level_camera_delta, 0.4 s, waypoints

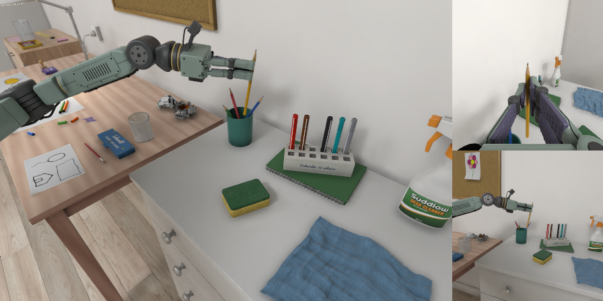R 36 216 599, 98 16 -14, -15 4 -99, 7. Camera 461, -3 61 80, 100 5 0

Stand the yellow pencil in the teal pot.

R475496555500504495498
